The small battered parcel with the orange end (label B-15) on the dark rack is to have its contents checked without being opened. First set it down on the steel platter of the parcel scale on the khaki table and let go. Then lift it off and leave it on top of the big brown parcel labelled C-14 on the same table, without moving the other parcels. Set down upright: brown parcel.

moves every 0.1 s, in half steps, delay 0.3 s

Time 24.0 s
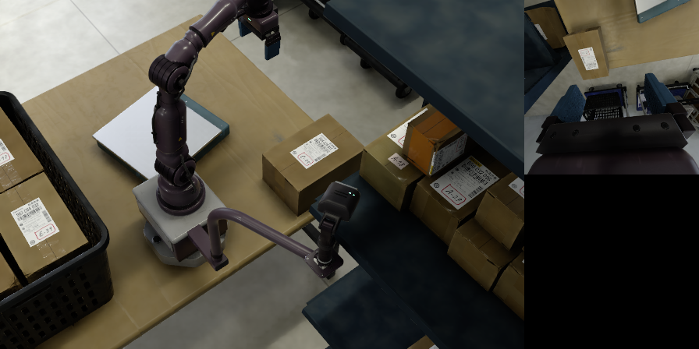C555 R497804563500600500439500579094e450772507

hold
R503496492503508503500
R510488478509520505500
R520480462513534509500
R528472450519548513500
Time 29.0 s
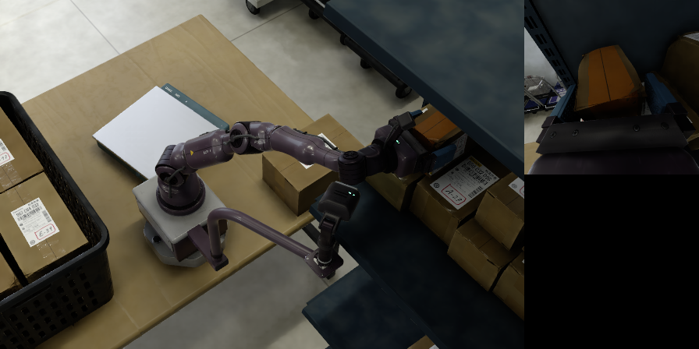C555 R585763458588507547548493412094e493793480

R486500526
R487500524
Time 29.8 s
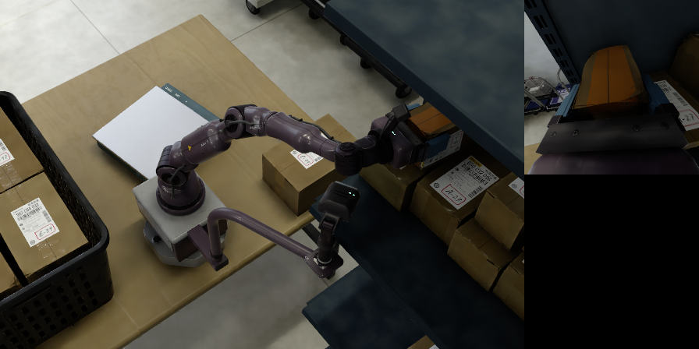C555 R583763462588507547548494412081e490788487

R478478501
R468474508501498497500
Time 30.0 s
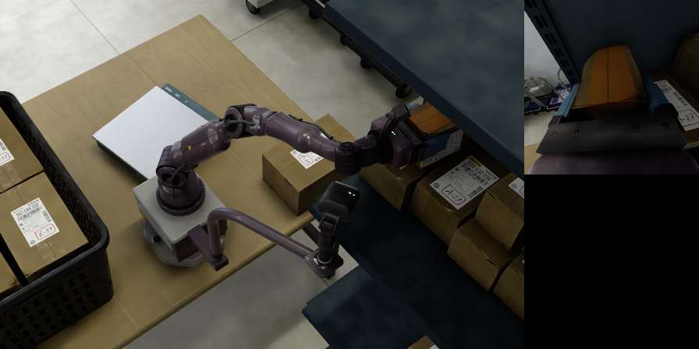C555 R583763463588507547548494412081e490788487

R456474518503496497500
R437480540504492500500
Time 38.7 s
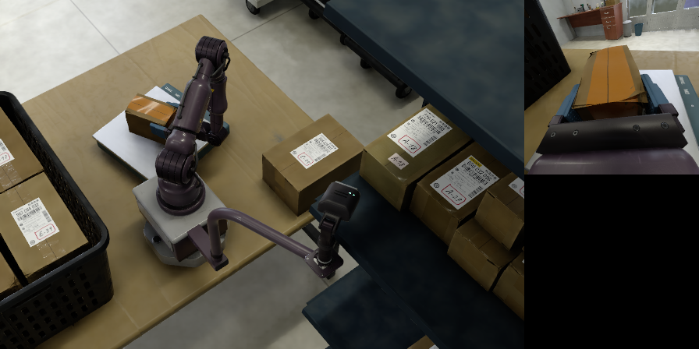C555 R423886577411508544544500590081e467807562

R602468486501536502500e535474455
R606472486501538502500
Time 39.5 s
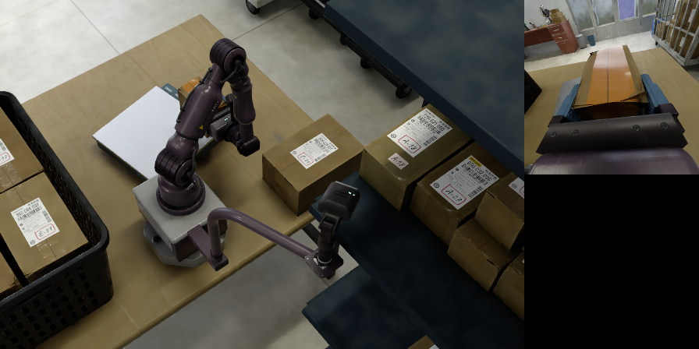C555 R465871570445508583583501556081e481793540

R600494465500540500500e526502470
R599496461500538500500e532500455
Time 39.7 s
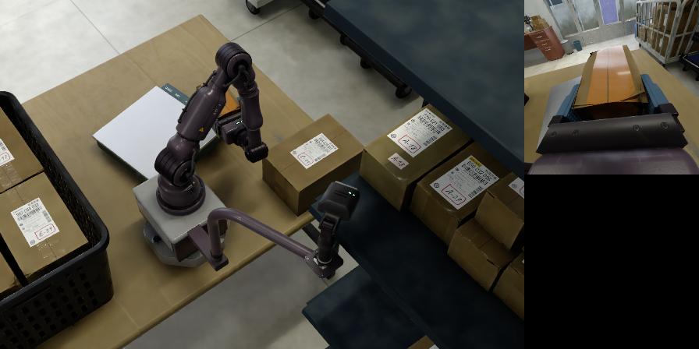C555 R476869567457508590590500543081e484792535

R598498459500538500500e531502453
R595500458502538499500
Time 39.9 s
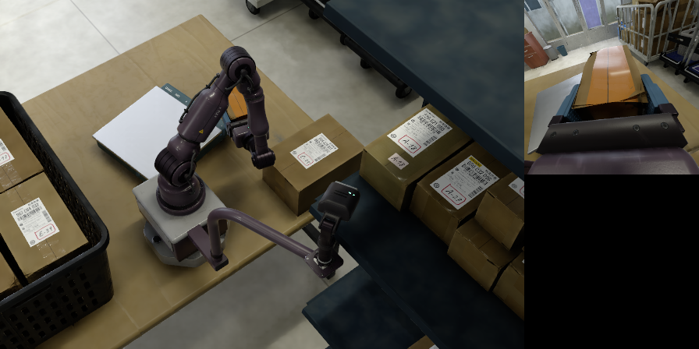C555 R487868563472508596596500529081e487792532

R596500456502540499500
R596500456500540500500
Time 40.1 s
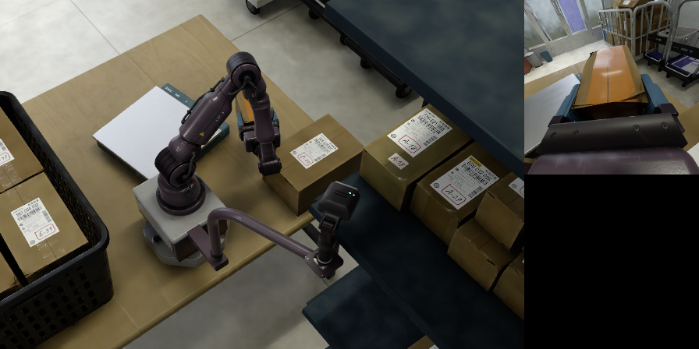C555 R498868559486508599599500514081e490792527

R594504455500536500500
R592510456500534500500
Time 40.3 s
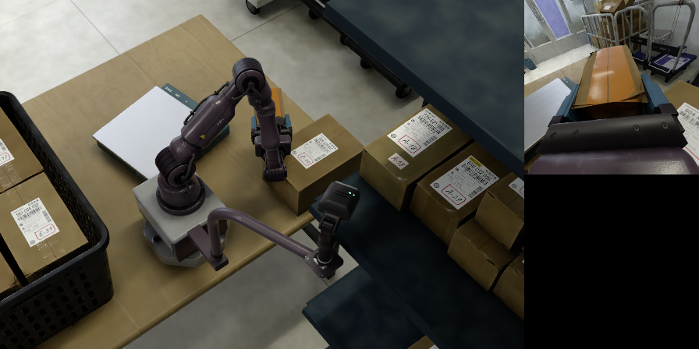C555 R509868554501507600600500499081e493793523

R580518463500528500500
R555524477500518500500e529530500
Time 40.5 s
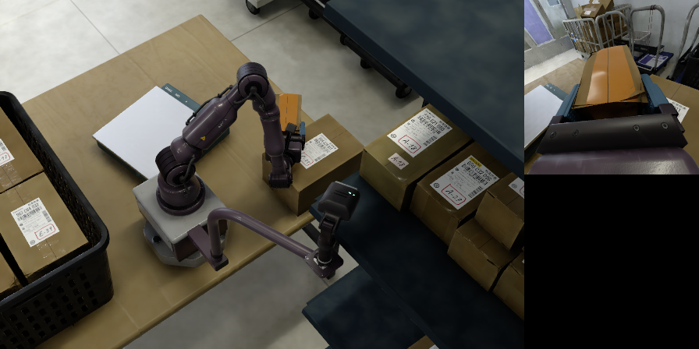C555 R519869549515508599599500485081e495794521

R532522488
R512512497500502500500
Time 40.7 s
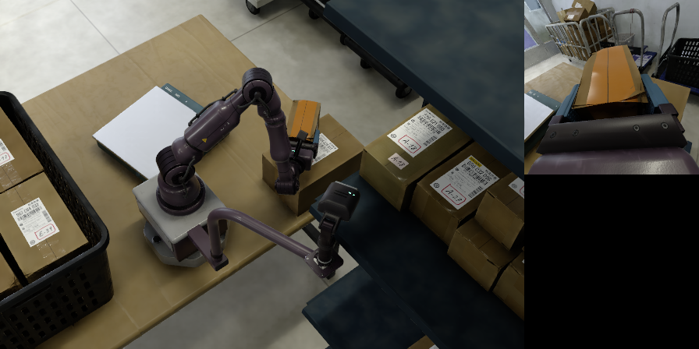C555 R529870544526508596597500474081e498797519

hold
hold
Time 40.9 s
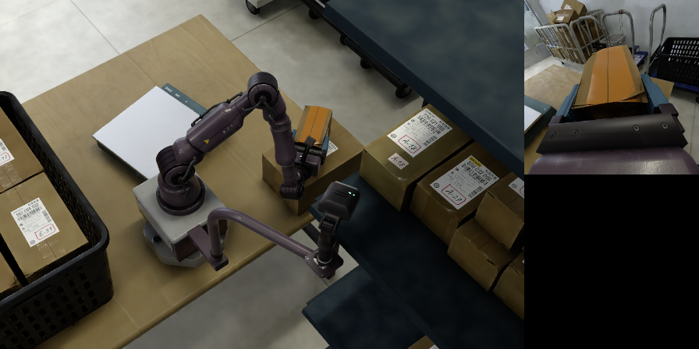C555 R532873543529508595596500471081e501800519

R500498500502500499500
hold
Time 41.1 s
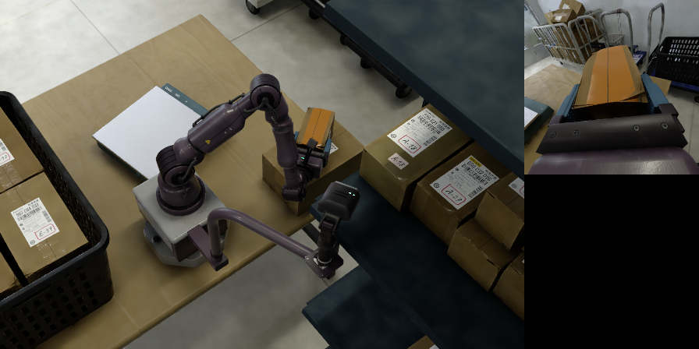C555 R533874543529508595596500471081e501800519

hold
R500502500
R500506500e505504491
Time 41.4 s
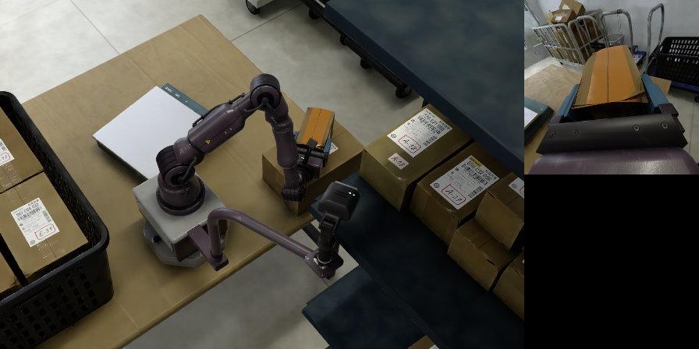C555 R533873543529508595596500471081e501800519

R500508500e507504486
R500508500e507504486
R500508500e506504489
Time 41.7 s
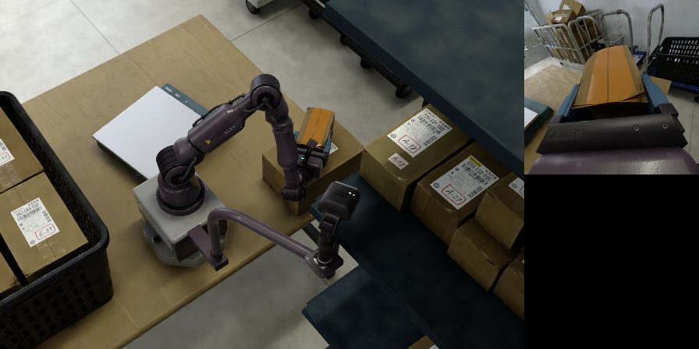C555 R533874543529508595596500471081e502801518

R500506500
R500500500
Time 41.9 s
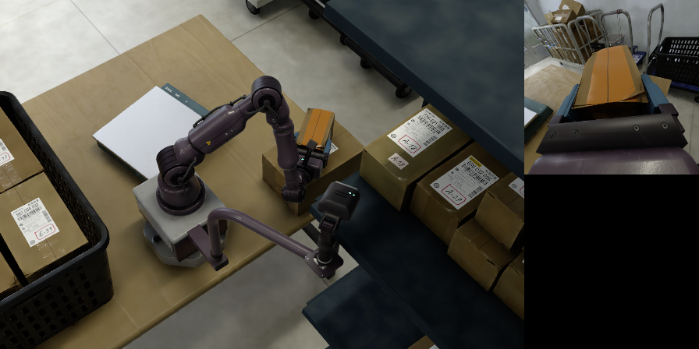C555 R533875543529507595596500471081e502801517

hold
hold
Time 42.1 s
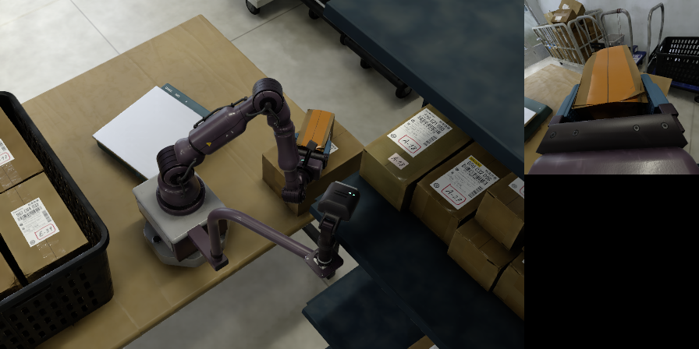C555 R533876543529507595596500471081e503801516

hold
hold
hold
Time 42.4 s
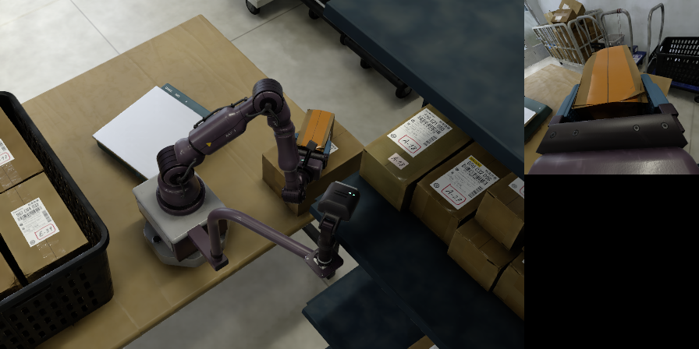C555 R533875543529507595596500471081e503801516

R500500500500500500513
hold
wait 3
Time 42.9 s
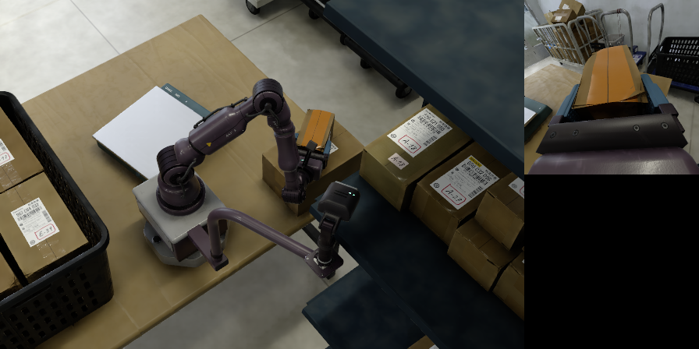C555 R533875543529507595596500471094e503801516

R497488493
R493472479
R490454463
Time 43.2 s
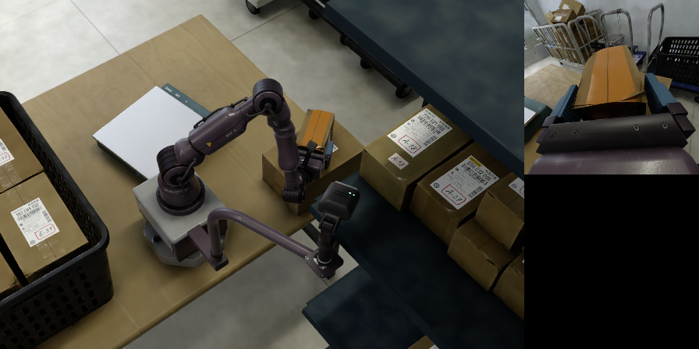C555 R533875543529507595596500471094e503801516

R486436451
R481426445
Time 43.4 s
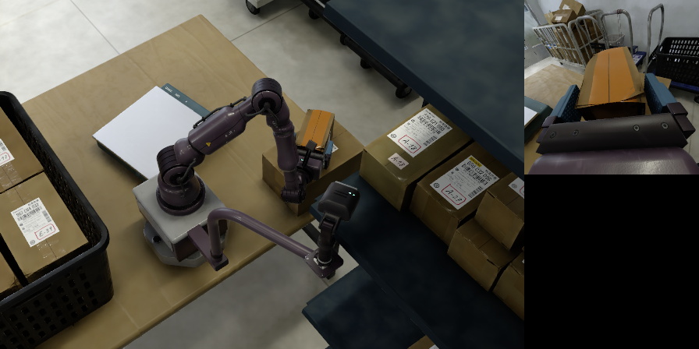C555 R532872541529507595596500471094e501798515

R480424443
R485436452
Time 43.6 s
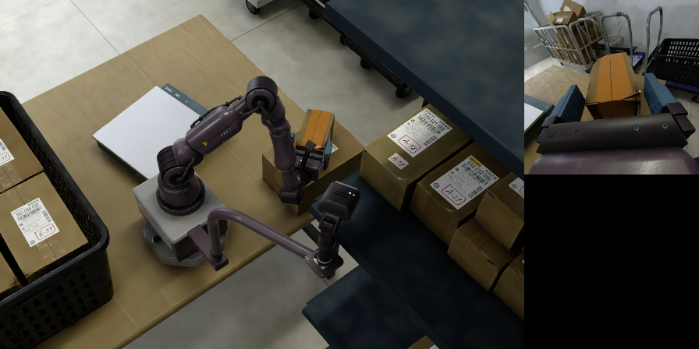C555 R530866535529507595596500471094e496793512

R490454465
R493474481
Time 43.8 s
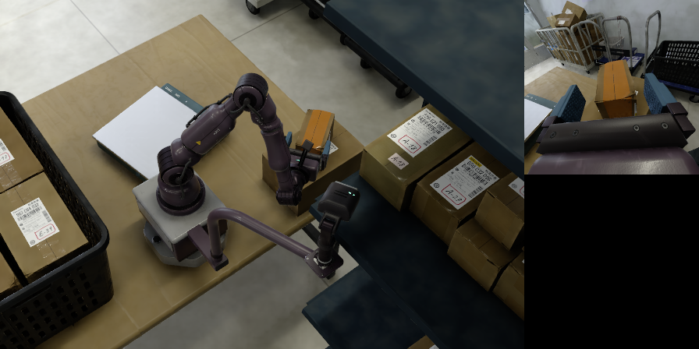C555 R528857529529508595596500471094e490787508

hold
hold
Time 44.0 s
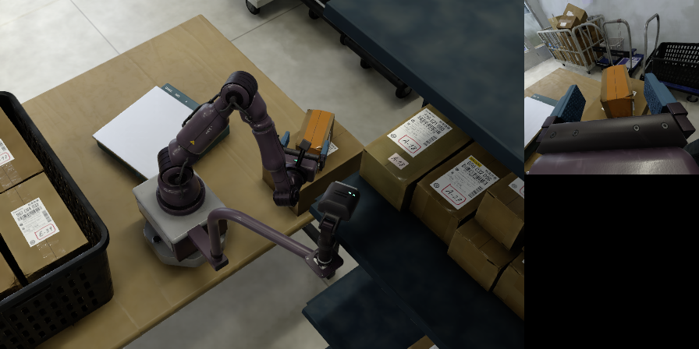C555 R527852525529508595596500471094e485784506

hold
hold
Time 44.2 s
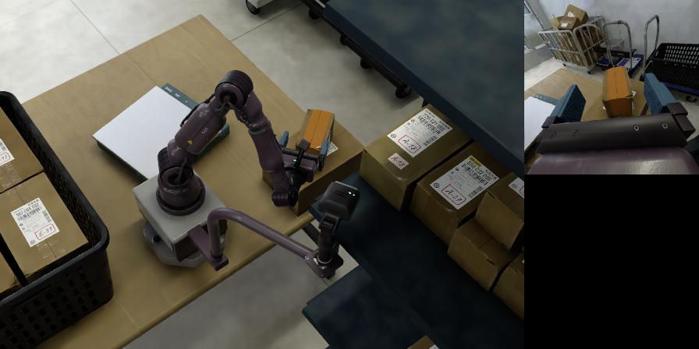C555 R527850524529508595596500471094e484783505

hold
hold
